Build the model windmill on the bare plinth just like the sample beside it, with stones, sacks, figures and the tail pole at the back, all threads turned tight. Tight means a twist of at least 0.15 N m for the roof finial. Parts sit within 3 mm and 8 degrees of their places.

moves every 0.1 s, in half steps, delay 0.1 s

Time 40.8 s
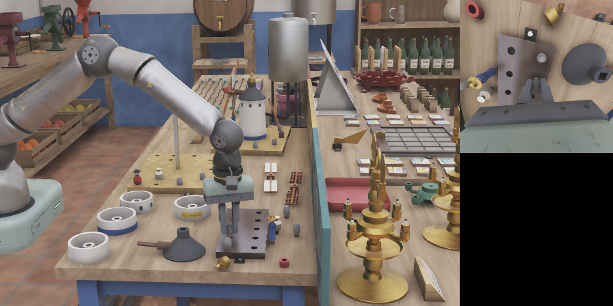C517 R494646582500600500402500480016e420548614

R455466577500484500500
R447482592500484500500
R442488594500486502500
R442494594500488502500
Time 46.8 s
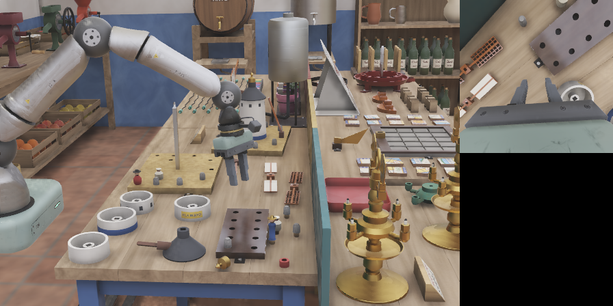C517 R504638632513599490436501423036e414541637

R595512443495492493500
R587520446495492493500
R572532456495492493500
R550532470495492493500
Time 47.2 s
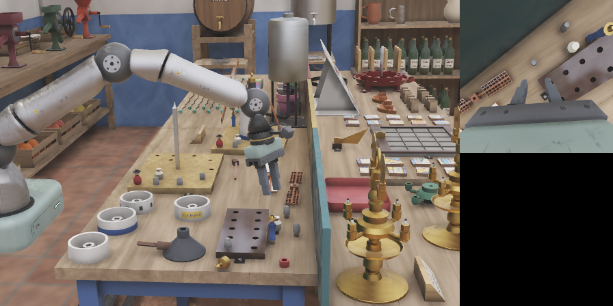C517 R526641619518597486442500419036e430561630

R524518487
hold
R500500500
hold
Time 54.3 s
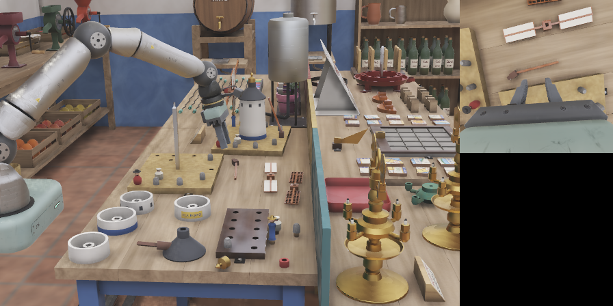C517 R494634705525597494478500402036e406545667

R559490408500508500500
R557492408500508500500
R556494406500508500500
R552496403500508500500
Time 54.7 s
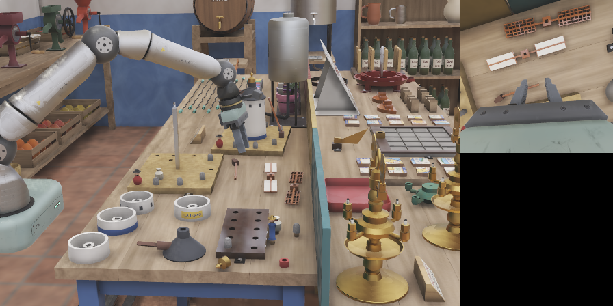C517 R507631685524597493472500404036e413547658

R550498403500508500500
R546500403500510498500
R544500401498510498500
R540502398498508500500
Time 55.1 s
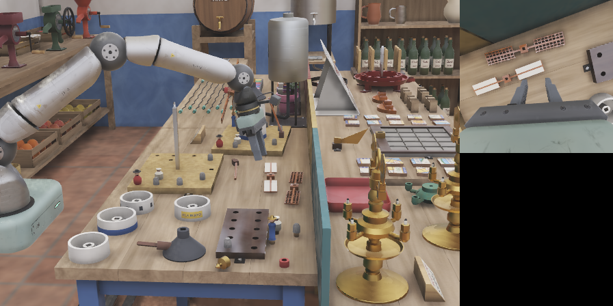C517 R518631664524597492466500406036e419551649

R539506396500508500500
R535506395500508500500
R530508397500508500500
R526510396500508500500
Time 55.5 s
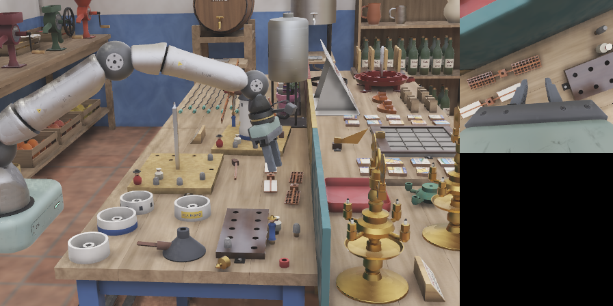C517 R527632641523597490460500408036e425556639

R525512394500508498500
R521516394500510498500
R519518393500510500500
R513522395500510500500
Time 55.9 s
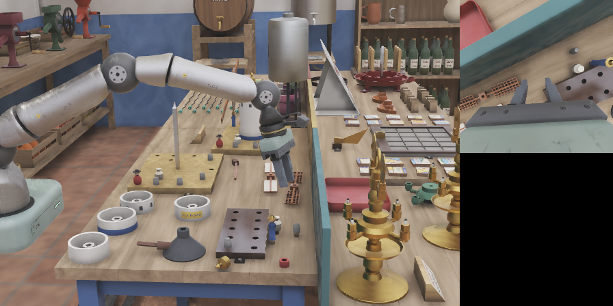C517 R532634618523597489454500411036e430562628

R508528396500510500500
R503534406498510498500
R501544424498512500500
R500534452500510500500
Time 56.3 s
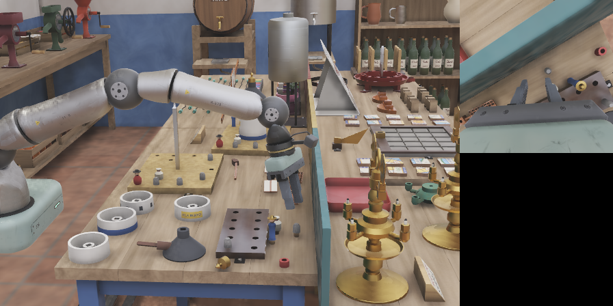C517 R534641595522597487447500415036e433569617

R500518480
hold
hold
hold
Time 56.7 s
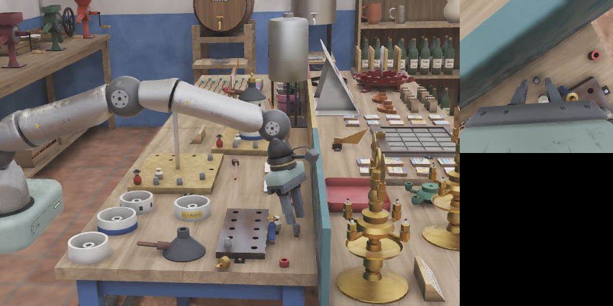C517 R534645589521597486444500417036e434573614

R502512498498500500500
R502526496
R502530498
R502522498
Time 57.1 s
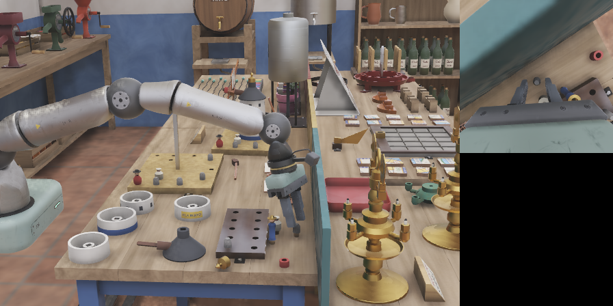C517 R534648588521597485444500417036e435574614

R502514500
hold
hold
R500498500500500500464
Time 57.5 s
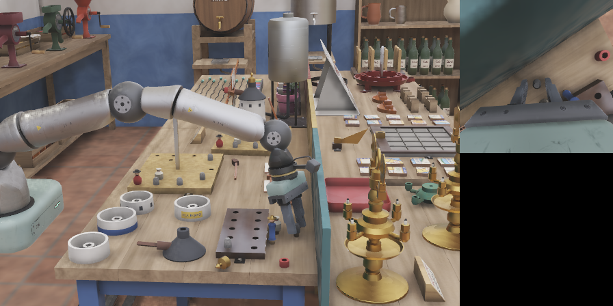C517 R535651588521597485444500417036e435576614

hold
hold
hold
hold
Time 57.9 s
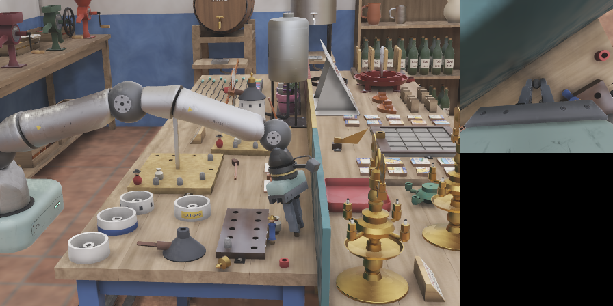C517 R535651588521597485444500417016e435576614

hold
R500468500500494500500
R497436506500490500500
R487418525500484502500
R480420546502476504500
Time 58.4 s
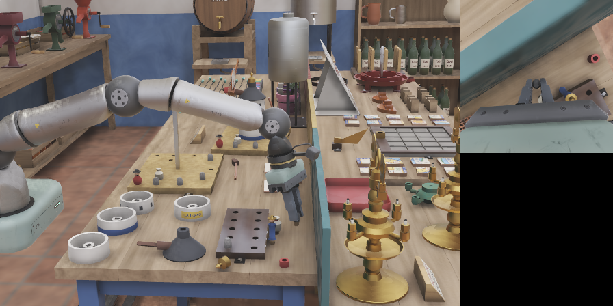C517 R534642589522597486448500415016e434572614

R470428565502476504500
R463444576500480502500
R460456586500482502500
R459462590502484502500
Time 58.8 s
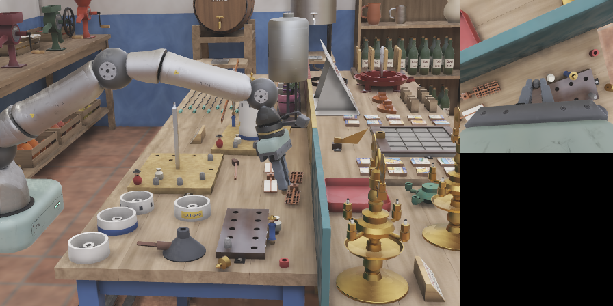C517 R527628604522597490463499407016e427556619

R459470592502484502500
R455474593500486502500
R455480593500486500500
R457482594502486500500
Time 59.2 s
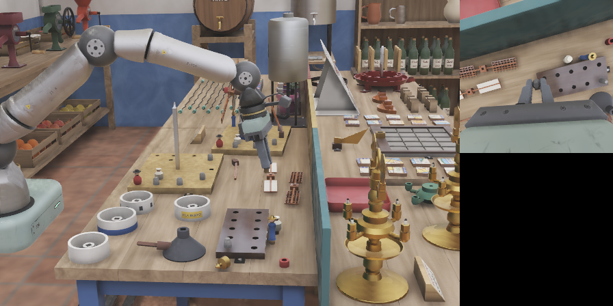C517 R518621625522597493474499403016e418544627

R457486594502488502500
R457488594500488502500
R454490595500488500500
R454494595500488500500
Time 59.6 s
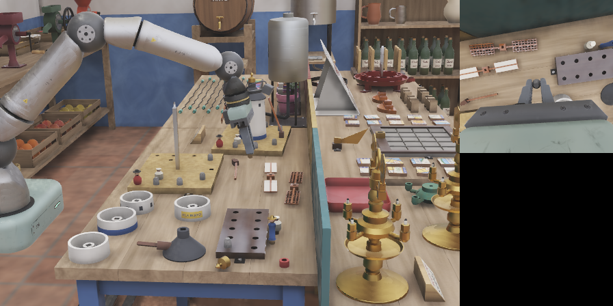C517 R507618648523597496485499401016e408535637

R457496594500488500500
R457498594500488502500
R455500593502488502500
R454504595502488500500
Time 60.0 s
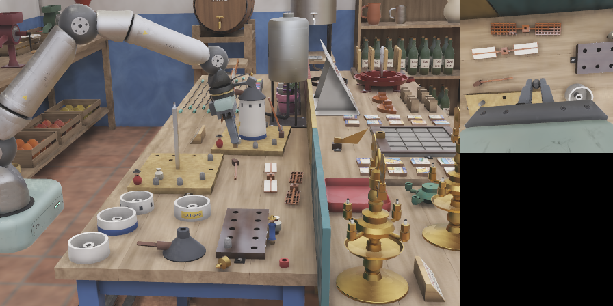C517 R498618666523597498493499400016e403532642

R454506595500488500500
R456508596500488500500
R457510594500488500500
R457512594500488500500
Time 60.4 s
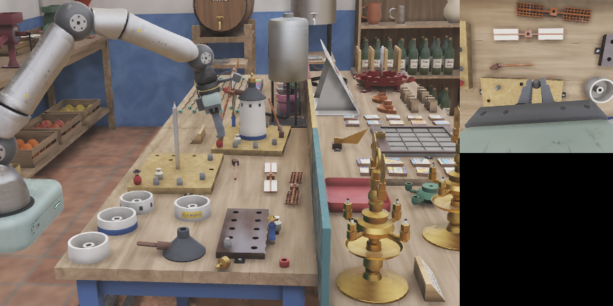C517 R488619687523597500503500400016e399531649

R457518594502488500500
R457520594502486500500
R455524591500484498500
R457528592500486498500
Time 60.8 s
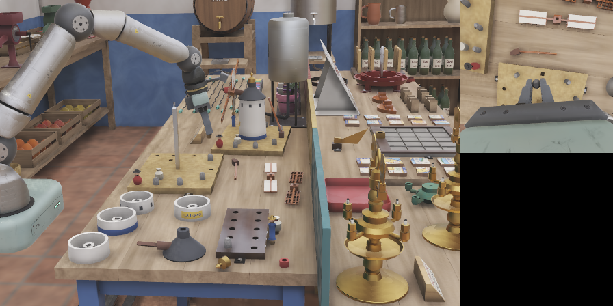C517 R479623708523597503513500401016e397532657

R457534590500484500500
R460542586500482498500
R462554580500480498500
R468564569500478498500
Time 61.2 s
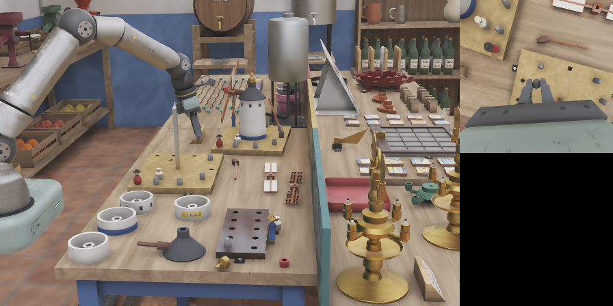C517 R469631727523597506525500403016e396536666

R480568546502476498500
R489560525502478498500
R497534508500488498500
R500510502
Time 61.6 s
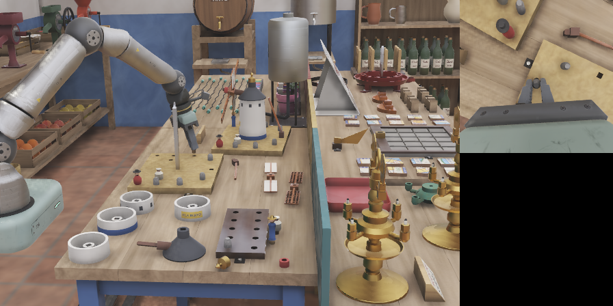C517 R465645736523597510541500409016e398542672

hold
hold
R500500498
R502502498502500500500
R502502496
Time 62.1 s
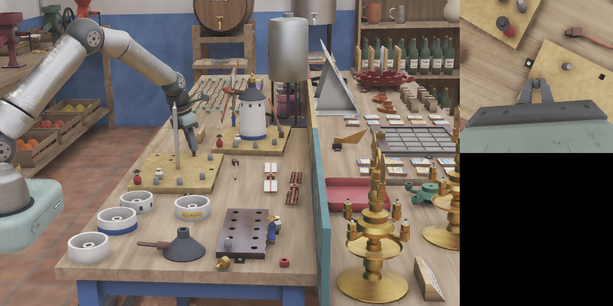C517 R465645736524597510541499409016e398543673

R500506498
R500508500
R500510500
R500510500
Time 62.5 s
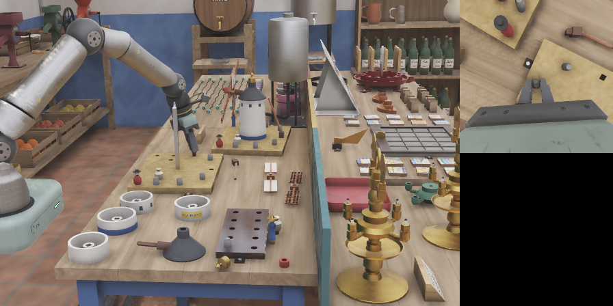C517 R466646736524597511541500409016e399543673

R500512500
R500514500
R500510500
R500508498
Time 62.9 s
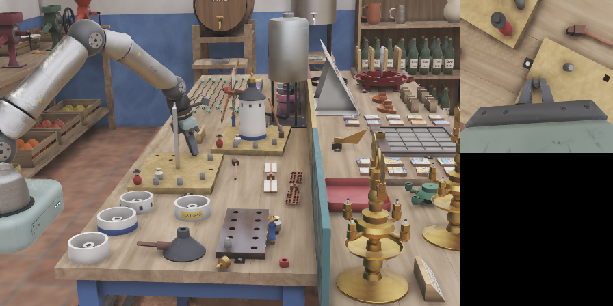C517 R466649736524597511541500409016e399544673

hold
R500504498
hold
hold
R500500500500500500500
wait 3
R500500500500500500514
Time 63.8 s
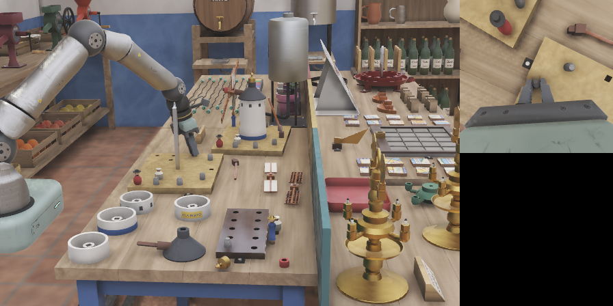C517 R465649736524596511541500409016e400544673

hold
hold
hold
R498488498
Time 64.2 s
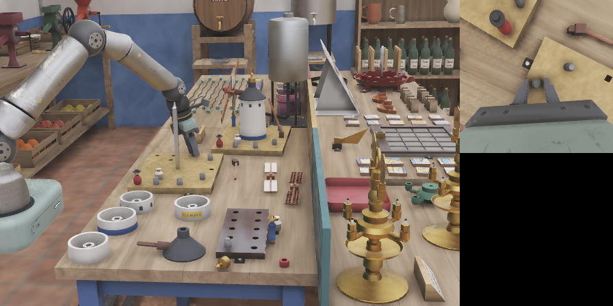C517 R465649736524596511541500409030e400544673

R495462493498504500500
R506440485498510500500
R538436470498516500500
R568442456496520498513
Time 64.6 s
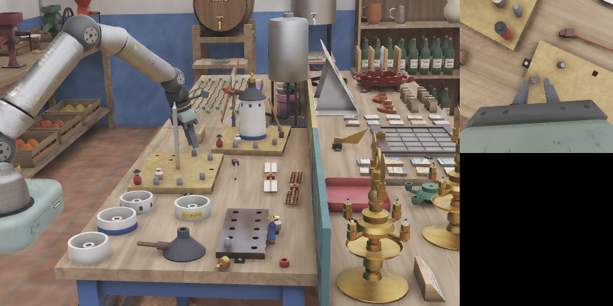C517 R467640734525596509536499407030e397541672

R577450449496520498500
R577458443498520498500
R578464435498518498500
R575468432498516498500
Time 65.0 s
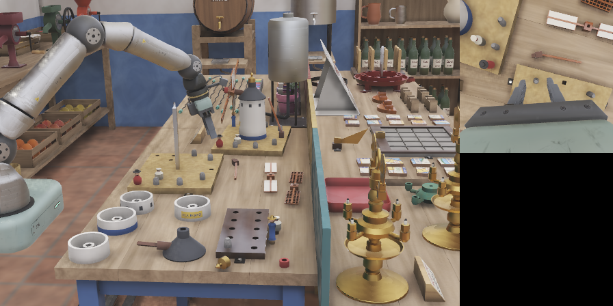C517 R483629722527596503522497402043e401541668

R573474428498516496500
R571478424497516496500
R566478421497516496500
R562480417498518496500
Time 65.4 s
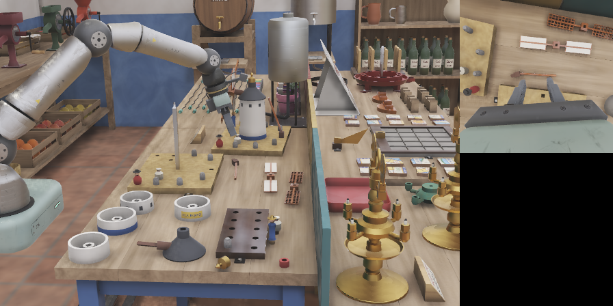C517 R499624705529596498509495401043e406543663

R559484410498518496500
R555490410498516496500
R551492407498516496500
R548492405498516496500
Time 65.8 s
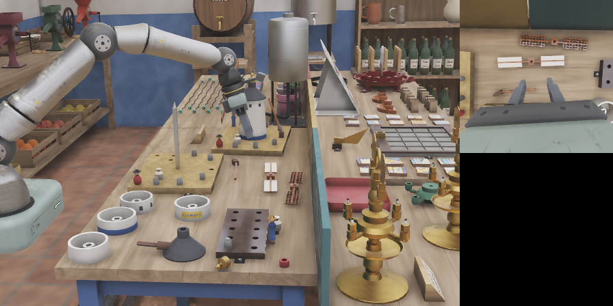C517 R512620686532595493496494400043e411545657

R542496402498516496500
R538502400499516494500
R534504399499514494500
R528506399499514494500
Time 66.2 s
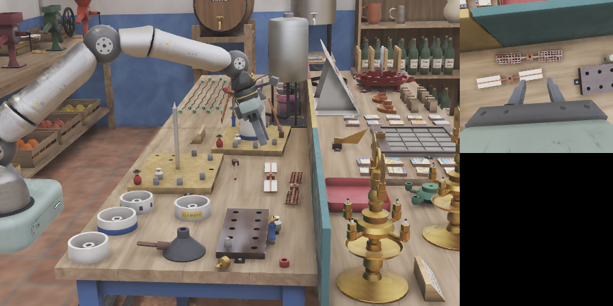C517 R522620661534593488483493402043e416546647

R522510396501516494500
R516514397500516496500
R512516397499516494500
R508520396499516494500
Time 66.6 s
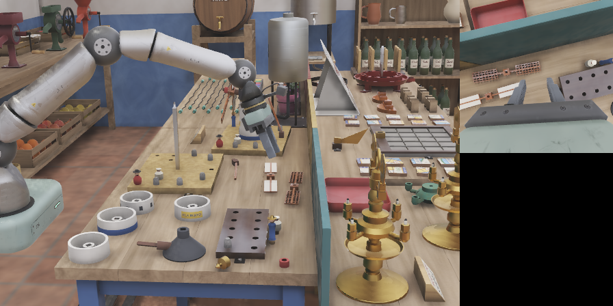C517 R526622641536592484472494404043e417546641

R502522396499516494500
R498528397499516494500
R492530400501516492500
R488534402501516492500
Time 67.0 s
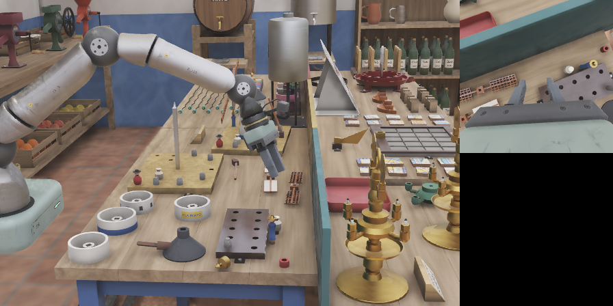C517 R526628618538590479460495408043e418545634

R483538403499518492500
R482544413499518492500
R484548430499518492500
R488540450501516492500
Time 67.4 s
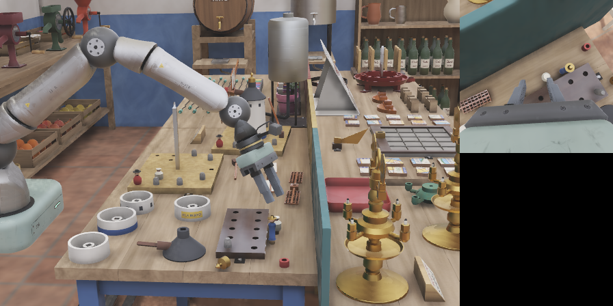C517 R522638597541587473447498415043e419545628

R495522477500508496500
hold
hold
hold
